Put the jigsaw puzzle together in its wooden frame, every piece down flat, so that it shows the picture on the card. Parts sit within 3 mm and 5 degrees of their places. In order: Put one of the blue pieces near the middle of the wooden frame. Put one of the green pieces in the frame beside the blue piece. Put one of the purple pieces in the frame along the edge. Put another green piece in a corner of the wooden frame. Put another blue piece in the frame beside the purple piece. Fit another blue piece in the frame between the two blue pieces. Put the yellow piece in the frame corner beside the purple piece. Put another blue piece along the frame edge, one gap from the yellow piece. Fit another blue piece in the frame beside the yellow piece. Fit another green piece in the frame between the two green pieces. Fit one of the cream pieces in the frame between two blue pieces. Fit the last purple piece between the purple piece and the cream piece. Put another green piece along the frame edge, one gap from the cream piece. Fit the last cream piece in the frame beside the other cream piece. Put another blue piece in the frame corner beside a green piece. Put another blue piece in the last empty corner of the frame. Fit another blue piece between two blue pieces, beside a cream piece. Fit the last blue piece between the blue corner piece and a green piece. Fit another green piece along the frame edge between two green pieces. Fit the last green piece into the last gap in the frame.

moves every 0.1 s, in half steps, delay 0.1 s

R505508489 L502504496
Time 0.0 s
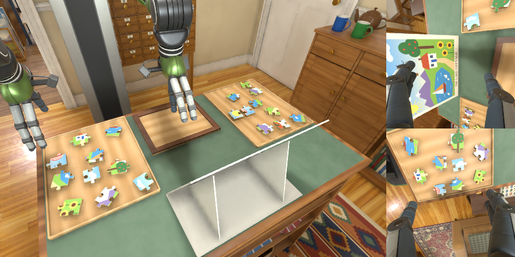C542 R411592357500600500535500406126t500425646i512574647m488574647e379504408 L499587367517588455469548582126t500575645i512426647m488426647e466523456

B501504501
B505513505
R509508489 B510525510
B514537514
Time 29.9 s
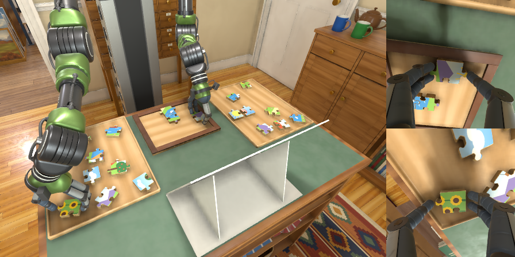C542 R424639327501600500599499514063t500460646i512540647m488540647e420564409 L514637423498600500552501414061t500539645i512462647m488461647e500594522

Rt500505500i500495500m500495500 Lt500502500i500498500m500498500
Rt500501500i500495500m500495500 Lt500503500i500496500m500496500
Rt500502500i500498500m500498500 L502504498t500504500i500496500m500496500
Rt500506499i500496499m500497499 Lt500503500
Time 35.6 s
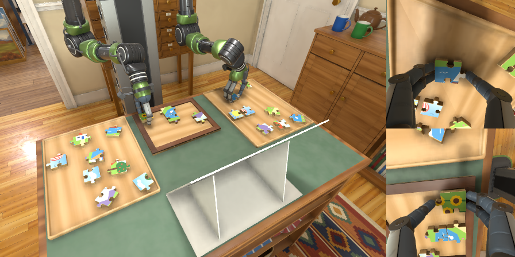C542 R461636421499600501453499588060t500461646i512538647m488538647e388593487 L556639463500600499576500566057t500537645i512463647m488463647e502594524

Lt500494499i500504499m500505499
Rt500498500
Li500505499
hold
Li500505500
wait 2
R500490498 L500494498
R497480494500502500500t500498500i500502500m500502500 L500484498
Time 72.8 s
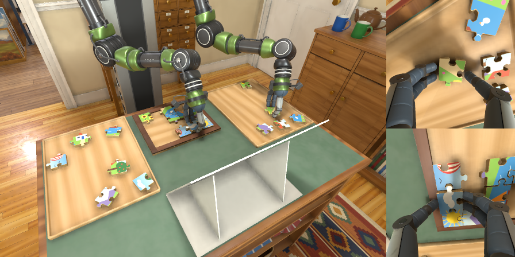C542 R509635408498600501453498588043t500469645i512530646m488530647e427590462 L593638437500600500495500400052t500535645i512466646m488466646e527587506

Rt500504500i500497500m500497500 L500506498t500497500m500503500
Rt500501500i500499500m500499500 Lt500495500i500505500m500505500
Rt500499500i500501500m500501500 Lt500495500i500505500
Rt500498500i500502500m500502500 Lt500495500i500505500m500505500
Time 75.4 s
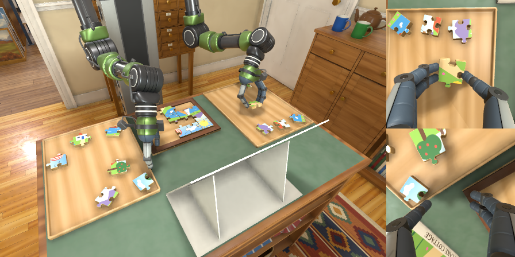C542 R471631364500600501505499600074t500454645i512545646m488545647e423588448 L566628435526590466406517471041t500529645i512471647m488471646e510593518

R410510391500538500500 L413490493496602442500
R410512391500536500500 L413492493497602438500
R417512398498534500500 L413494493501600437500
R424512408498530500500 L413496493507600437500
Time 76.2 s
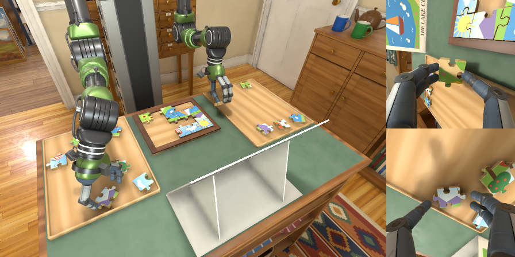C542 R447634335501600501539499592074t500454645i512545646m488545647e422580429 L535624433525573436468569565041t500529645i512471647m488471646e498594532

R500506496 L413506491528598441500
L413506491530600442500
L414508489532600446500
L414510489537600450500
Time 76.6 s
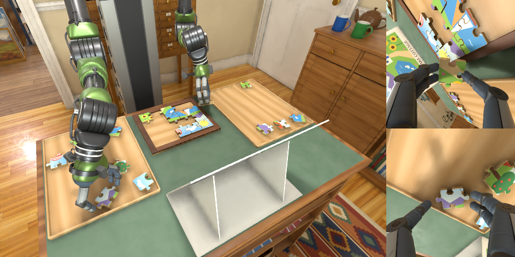C542 R446635334501600501539499592074t500454645i512545646m488545647e421579428 L517625432511578438545552573041t500529645i512471647m488471646e499594535

L416514487539602454500
L416514489542604457500
L416516489540604459500
L416516489536606462500
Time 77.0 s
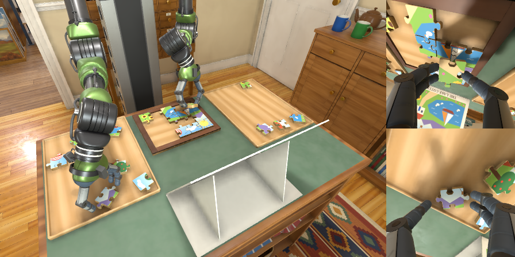C542 R446635334501600501539499592074t500454645i512545646m488545647e421579428 L501627430500590456592517535041t500529645i512471647m488471646e499594529

L418516489535608466500
L418516489535610470500
L418518489533612474500
L418518489532612478500
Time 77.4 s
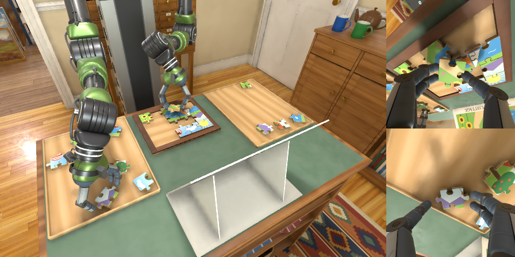C542 R446635334501600501539499592074t500454645i512545646m488545647e421579428 L486630429496597478595497470041t500529645i512471647m488471646e498594525

L424518490530606483500
L432516489527596487500
L447516492521576492500
L461512494516554496500
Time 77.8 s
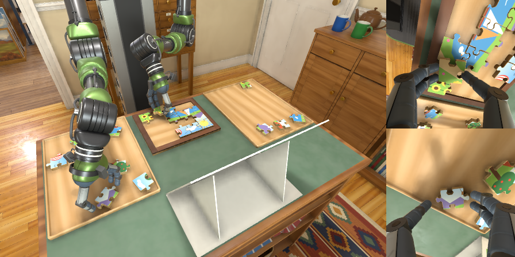C542 R446635334501600501539499592074t500454645i512545646m488545647e421579428 L474632428498600495565498424041t500529645i512471647m488471646e496594521

L479508496510530499500
hold
hold
hold
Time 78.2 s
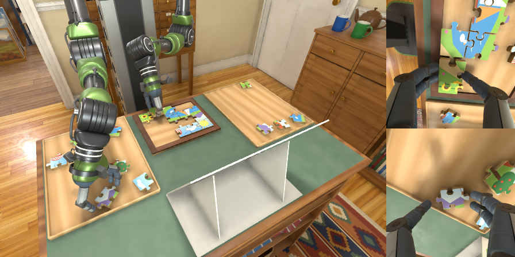C542 R446635334501600501539499592074t500454645i512545646m488545647e421579428 L470633427499600501550502413041t500529645i512471647m488471646e495594518

hold
hold
R504504498 L502504500
R506504497 L504504502
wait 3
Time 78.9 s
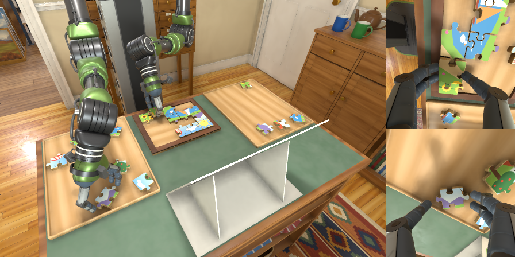C542 R446635334501600501539499592074t500454645i512545646m488545647e422579428 L470633428499600501550502413041t500529645i512471647m488471646e495594519

R502510500500500502500 L502506498
R502516500 L500510498500500498500
R502520500 L500512500
R502520498500500502500 L502512500
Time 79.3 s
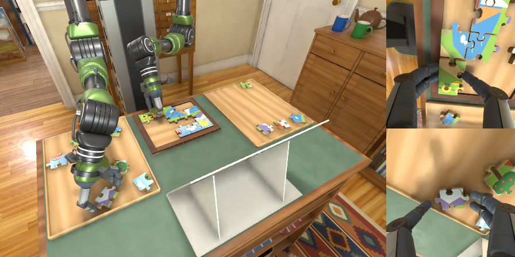C542 R446636334500600501539499592074t500454645i512545646m488545647e422579428 L470634428500600501550501413041t500529645i512471647m488471646e495594519

R502518498 L502512500
R504514498t500503500i500496500m500497500 L502512498
R504510498t500504500i500497500 L502510498
Rt500503500i500497500 L502508498
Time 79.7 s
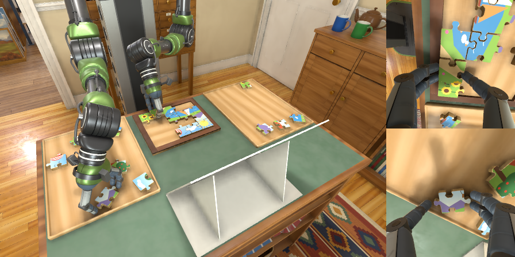C542 R446639335500600501539500592072t500455645i512544646m488544647e422579428 L470636428500600501550501413041t500529645i512471647m488471646e495594519

Rt500503500i500497500m500498500
R502504498t500503500i500497500m500497500 Lt500497500i500504499m500504500
Rt500505500i500495500m500495500 Lt500499500i500501500m500501500
Rt500505500i500495500m500495500 Lt500501500i500499500m500499500
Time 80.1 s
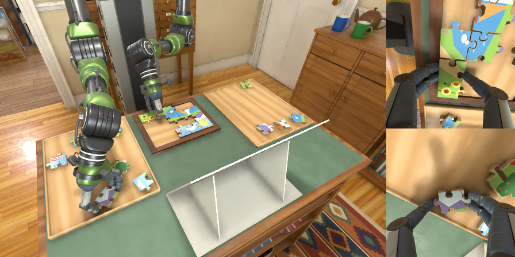C542 R447639334500600501539500592065t500459645i512541646m488541647e422579428 L470636428500600501550501413041t500530645i512471647m488471647e495594519

Rt500499500i500495500m500500499 Lt500502500i500497500m500497500
Rt500503500i500498500m500498500 Lt500503500i500497500m500497500
Rt500506500i500497500m500496500 Lt500502500
Rt500507499m500496500
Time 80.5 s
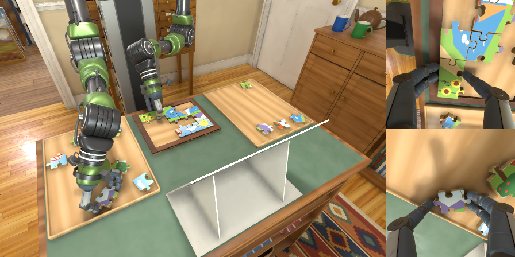C542 R446639334500600501539500592063t500459646i512538647m488540647e422579428 L470636428500600501550501413046t500532645i512469647m488469647e495594519

Rt500507499i500496500m500495500 Li500499500m500499500
hold
hold
R502496498 L502492500
R502486498 L506480499t500503500i500495500m500496500
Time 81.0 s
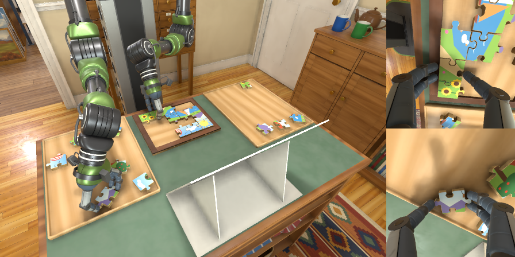C542 R446639335500600501539499592061t500461645i512539647m488540647e422579428 L470636428500600501550501413048t500533645i512468647m488468647e495594519

R504474498 L528478495500490500500t500509500i500491500m500491500
R504470500498504500500 L555482490500478500500m500492500
R509474509494516499500 L593490482500460500500
R517484522487534495500 L622494477500448500500
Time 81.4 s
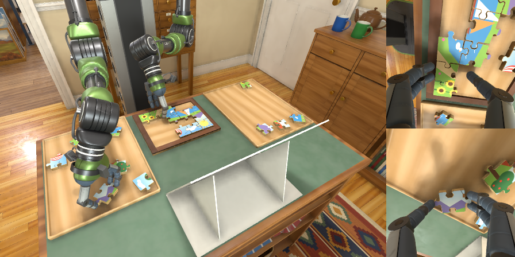C542 R447634335500600500541500591061t500461645i512539647m488540647e422579428 L476632427500600501557501418063t500540645i512461647m488460647e496594519

R529492543481556488500 L642498475500440500500
R536492556474576481500 L648500474500438500500
R541492566473588473500 L648504476500438498500
R542490570474594467500 L648504474500438498500
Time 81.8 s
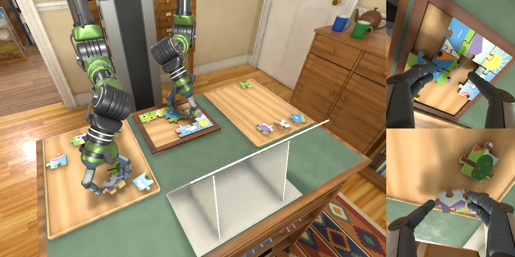C542 R451631343506599486571506570061t500461645i512539647m488540647e422583436 L501631422498600501583502444065t500542645i512459647m488459647e497593515

R542490572477596458500 L648506474500436498500
R542490574481596452500 L648506472500436498500
R544490574484592443500 L648508472500436498500
R544490574489588437500 L646508474502438498500
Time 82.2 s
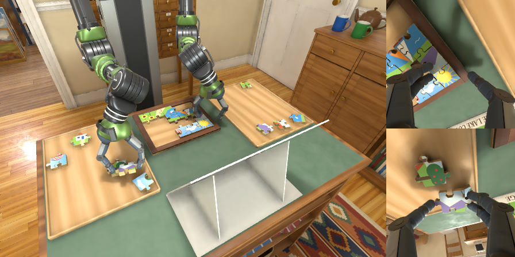C542 R459628355517592464598489519061t500462645i512539647m488540647e421588447 L527632418498600500598502480065t500542645i512459647m488459647e501591505

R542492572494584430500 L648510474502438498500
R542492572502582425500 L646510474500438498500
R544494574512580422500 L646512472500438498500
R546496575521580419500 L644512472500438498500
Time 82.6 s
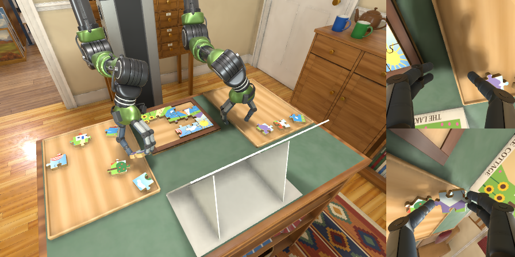C542 R468625370532578446576444465061t500462645i512539647m488540647e414592460 L556633413498600500597502523065t500542645i512459647m488459647e513584488

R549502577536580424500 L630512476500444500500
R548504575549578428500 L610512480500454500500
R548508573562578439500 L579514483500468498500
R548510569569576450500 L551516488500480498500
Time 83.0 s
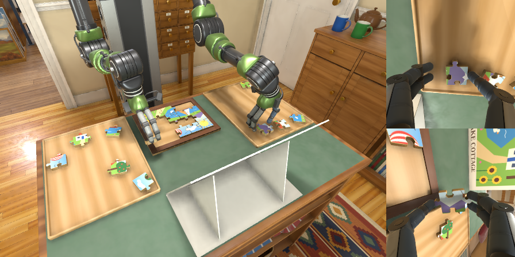C542 R476625384538576447520437425061t500462645i512539647m488540647e410594466 L577635410498600500586502551065t500542645i512459647m488459647e525573476

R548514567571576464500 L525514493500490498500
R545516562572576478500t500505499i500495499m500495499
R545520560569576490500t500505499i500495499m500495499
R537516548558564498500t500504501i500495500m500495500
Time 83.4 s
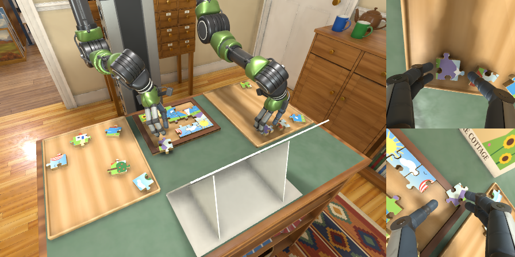C542 R483628395531587463476470408049t500468644i512533646m488534646e410593465 L580636409498600500583502555065t500542645i512459647m488459647e528571474

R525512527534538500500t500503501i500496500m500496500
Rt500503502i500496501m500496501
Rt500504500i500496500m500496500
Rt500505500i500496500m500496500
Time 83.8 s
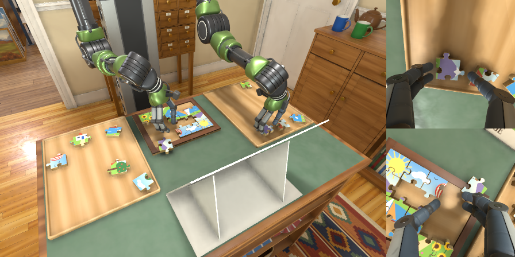C542 R487629400524594475455488412038t500473646i512528646m488528647e413593463 L580636409499600499583501555065t500542645i512459647m488459647e527571474

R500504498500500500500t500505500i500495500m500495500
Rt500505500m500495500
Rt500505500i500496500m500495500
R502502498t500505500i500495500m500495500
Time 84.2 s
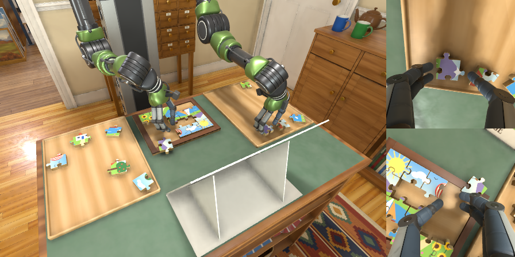C542 R486629400524594475455488412029t500478645i512524646m488523646e413593463 L580636409499600499584501555065t500542645i512459647m488459647e527571474

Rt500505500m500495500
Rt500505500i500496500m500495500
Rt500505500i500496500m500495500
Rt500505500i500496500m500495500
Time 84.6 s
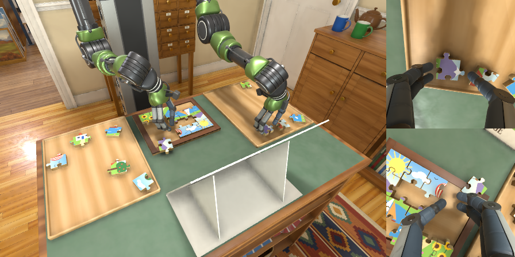C542 R486629400524594475455488412016t500485645i512519646m488517646e413593463 L580636409499600499584501555065t500542645i512459647m488459647e527571474

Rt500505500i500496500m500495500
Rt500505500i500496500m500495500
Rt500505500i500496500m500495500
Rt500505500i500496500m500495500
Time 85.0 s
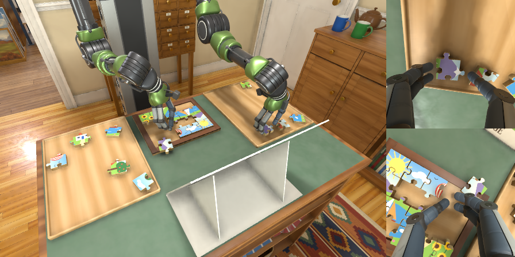C542 R486629400524594475455488412007t500490645i512515646m488512647e413593463 L580636409499600499584501555065t500542645i512459647m488459647e527571474

Rt500504500i500495500m500495500
R499502492506508501500t500488500i500506500m500509500 L502500498
R498496480514524502500t500478500i500516500m500519500 L502492498
R496496464525546505500t500474500i500523500m500522500 L502484496
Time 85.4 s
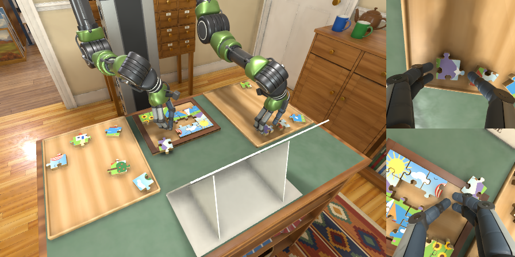C542 R486629400523594476452489413008t500488646i512514646m488512647e413593462 L580636409499600499584501555065t500542645i512459647m488459647e527571474

R494506448535572508500t500481500m500519500 L502480496
R493514438538584512500 Lt500502500i500499500m500498500
R493518438536588516500 L502504496
R494518446528576515500 L502518496502498498500m500499500
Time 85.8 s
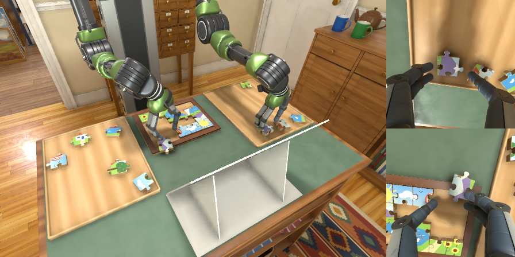C542 R485630391510599489420501440051t500465646i512534647m488533647e417591455 L580632409499600499584501555066t500542645i512459647m488459647e527572474

R495518458520558514500 L502522496i500499500
R497516472513538509500 L502516496
L502510496500500500500
hold
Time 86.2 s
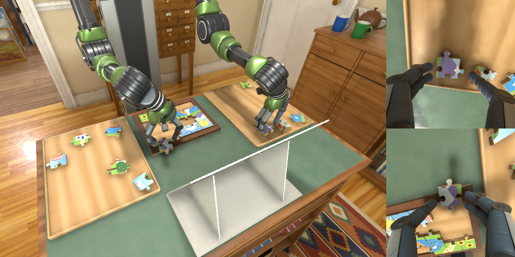C542 R484632385500600500405500470053t500465646i512534647m488535647e420589449 L580635409500600500583500556068t500543645i512458647m488458647e527571474

hold
hold
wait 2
L501506494
hold
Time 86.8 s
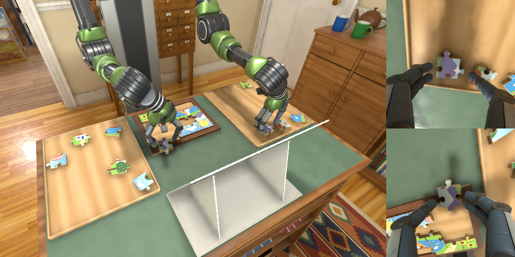C542 R484632385500600500404500471053t500465646i512534647m488535647e420589449 L580635409500600500583501556068t500543645i512458647m488458647e527571473

hold
hold
R500508498
R500514496498500502500
R500520496
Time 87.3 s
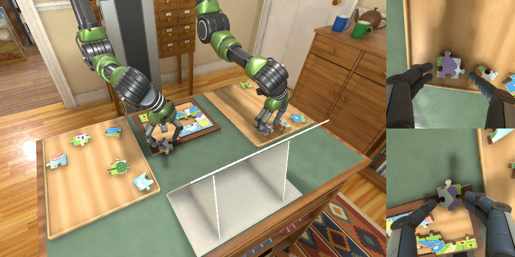C542 R484632385500600500404500471053t500465646i512534647m488535647e420589449 L580635409500600500583501556068t500543645i512458647m488458647e527571473

R502522498t500503500i500497500m500497500
R502518498t500504499
R502514498t500504500i500497500m500497500
Rt500505500i500495500m500495500
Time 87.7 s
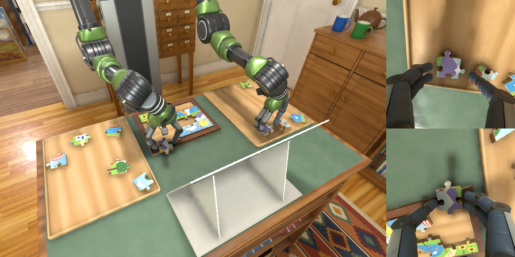C542 R484635384499600499404499471049t500467646i512533647m488533647e420589449 L580635409500600500583501556068t500543645i512458647m488458647e527571473

Rt500505500i500495500m500495500
Rt500505500i500495500m500495500
R500504498t500501500i500499500m500499500
Rt500505499i500497499m500497499
Rt500506498i500496499m500496499
Rt500507498i500495499m500495499
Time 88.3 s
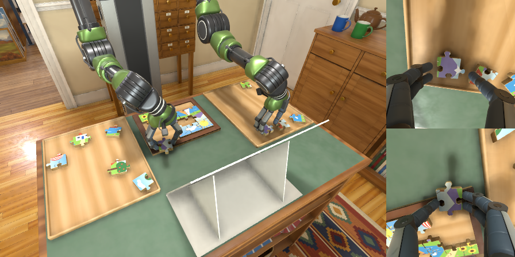C542 R483636384499600499404499471042t500471646i512530647m488529647e420589449 L580635409500600500583501556068t500543645i512458647m488458647e527571473

hold
hold
R502496498i500495499m500495499 Lt500499500i500501500m500501500
R502486498
R502480498
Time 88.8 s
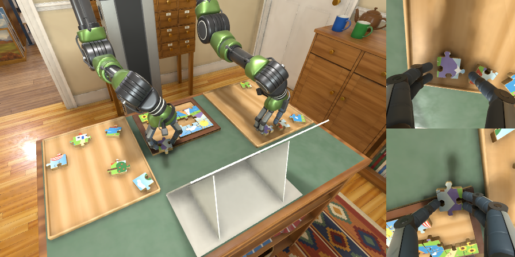C542 R484635384499600499404499471041t500472645i512530647m488529647e420589449 L580635409500600500583501556067t500543645i512459647m488458647e527571473

R502480498500496498500
R502484502493480495500
R503488508485460490500
R504488516472432485500
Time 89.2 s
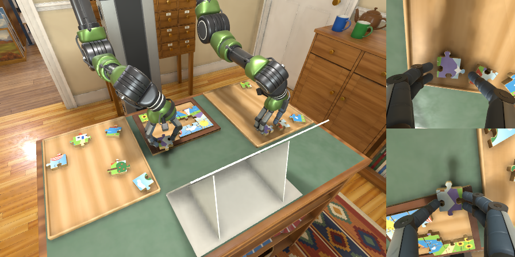C542 R484631385502600495408500461041t500472645i512530647m488529647e420589450 L580635408499600500583501556067t500543645i512459647m488459647e527571473

R504484520460408480500
R505482524450396483500
R505482526444394486500
R507484525439396493500
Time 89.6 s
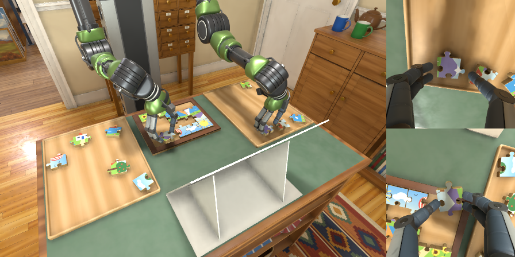C542 R485628388519595476439492421041t500472645i512530647m488529647e417591455 L580635409500600500583501556067t500543645i512459647m488459647e527571473

R507486525434398499500
R509488523428400508500
R509490523427402516500
R509494525428404526500
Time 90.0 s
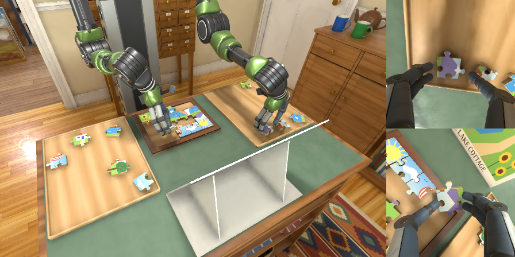C542 R486624392541581457495455411041t500472645i512530647m488529647e412593463 L580635409500600500583501556067t500543645i512459647m488459647e527571473

R509496525431406536500
R511500525434406545500
R511502523439406551500
R511506523448406560500
